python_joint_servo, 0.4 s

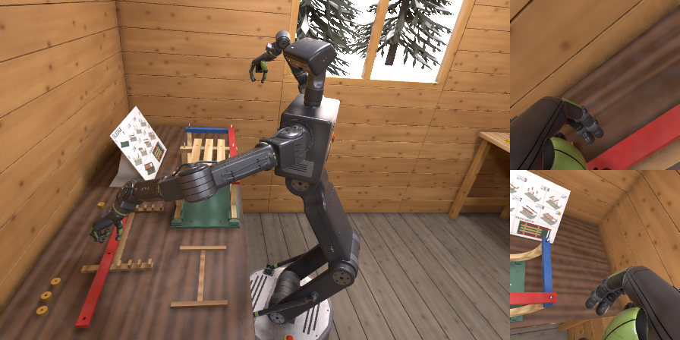R joints 83 77 -27 114 84 -115 38, 360 -402 479, 0 0 -100, 98 -18 0, 34, tips 15 22 125, 24 71 126, 6 72 126, -10 40 66, -22 39 60. L joints 79 58 -108 73 53 -40 68, 580 461 66, 1 0 -100, -89 -46 0, 36, tips 15 -22 125, 23 -73 126, 7 -72 126, -10 -40 66, -21 -39 59. Torso joints 459. Base. Camera -120 1096 831, 26 -84 -48, -94 -33 7
right.servo_j([1.447, 1.344, -0.478, 1.993, 1.465, -2.001, 0.662])
right.gripper.move(0.034)
right.move_thumb(0.015, 0.022, 0.125)
right.move_index(0.024, 0.071, 0.126)
right.move_middle(0.006, 0.072, 0.126)
right.move_ring(-0.010, 0.040, 0.066)
right.move_little(-0.022, 0.039, 0.060)
left.servo_j([1.383, 1.005, -1.883, 1.269, 0.928, -0.702, 1.194])
left.gripper.move(0.036)
left.move_thumb(0.015, -0.022, 0.125)
left.move_index(0.023, -0.073, 0.126)
left.move_middle(0.007, -0.072, 0.126)
left.move_ring(-0.010, -0.040, 0.066)
left.move_little(-0.021, -0.039, 0.059)
torso.move(0.459)
base.move(0.000, 0.000, 0.000)

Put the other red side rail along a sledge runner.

right.servo_j([1.445, 1.346, -0.478, 1.994, 1.466, -1.998, 0.663])
right.gripper.move(0.035)
right.move_index(0.024, 0.072, 0.126)
right.move_middle(0.006, 0.071, 0.126)
right.move_little(-0.021, 0.039, 0.059)
left.servo_j([1.349, 0.968, -1.922, 1.214, 0.908, -0.641, 1.240])
left.move_thumb(0.015, -0.023, 0.125)
left.move_ring(-0.010, -0.040, 0.065)
